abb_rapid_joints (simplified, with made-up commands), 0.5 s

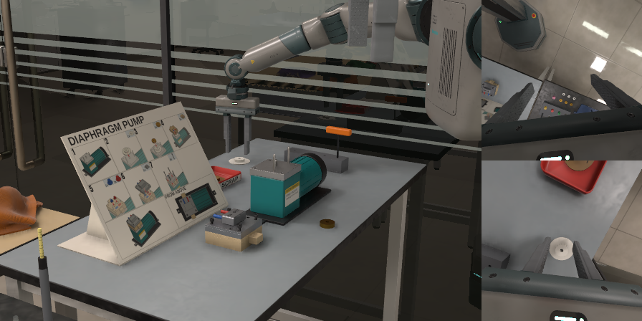R joints 68 74 -93 63 -84 65 -81, 504 -738 50, 0 0 -100, 93 -36 0, 50. L joints 8 123 14 115 129 -94 28, 377 459 533, 0 0 -100, 0 100 0, 128. Torso joints 792. Base. Camera 563 1287 640, -3 -95 -30, -100 3 0
T_ROB_R: MoveAbsJ [67.5,73.9,-93.1,63.0,-83.8,65.1,-81.3], v10, fine, tool0;
T_ROB_R: g_MoveTo 49.9;
T_ROB_L: MoveAbsJ [8.1,122.5,13.8,115.2,128.8,-94.4,28.5], v10, fine, tool0;
T_ROB_L: g_MoveTo 128.0;
Set_torso [791.8];
Set_base [0.0,0.0,0.0];

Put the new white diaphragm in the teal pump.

T_ROB_R: MoveAbsJ [65.1,73.3,-92.4,55.9,-80.6,64.2,-86.2], v80, fine, tool0;
Set_base [-0.1,-0.1,0.0];
